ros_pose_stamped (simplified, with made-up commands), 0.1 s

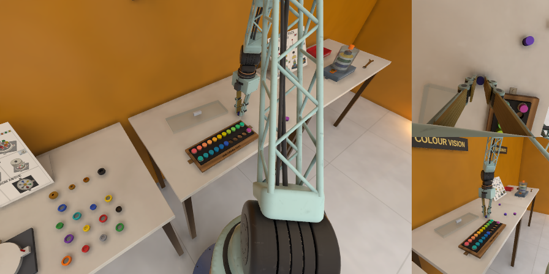R 624 -498 893, 0 0 -100, -100 0 0, 23. Camera 43 165 1645, 53 -38 -76, -58 -81 0
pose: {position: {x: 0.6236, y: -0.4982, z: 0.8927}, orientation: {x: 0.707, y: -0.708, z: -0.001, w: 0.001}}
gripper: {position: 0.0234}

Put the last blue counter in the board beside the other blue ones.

pose: {position: {x: 0.6236, y: -0.4982, z: 0.8962}, orientation: {x: 0.707, y: -0.708, z: 0.000, w: 0.001}}
gripper: {position: 0.0000}
